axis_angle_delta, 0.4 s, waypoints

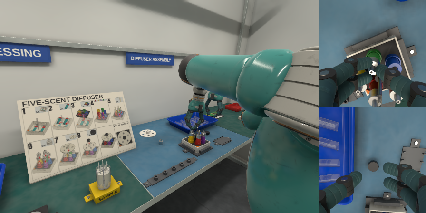R 503 -320 132, 1 1 -100, -99 -13 -1, 29, tips 0 -24 146, 12 22 147, -12 22 147. L 480 -113 104, 4 7 -100, -44 -89 -7, 3, tips 0 12 146, 12 -9 145, -12 -8 145. Base. Camera 2 522 436, 74 -61 -28, -63 -78 5

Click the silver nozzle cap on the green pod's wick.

right position: 0.2 0.0 0.0; rotation: 0.68 0.73 -0.09 0.1; gripper: 2.9; thumb: 0.0 0.0 0.0; index: 0.0 0.0 0.0
left position: -0.1 -0.2 -0.2; rotation: -0.07 0.92 -0.39 0.6; gripper: 0.0; thumb: 0.0 -0.7 -0.3; index: 0.0 0.2 0.0; middle: 0.0 0.1 0.0
base: 0.1 0.0 0.0
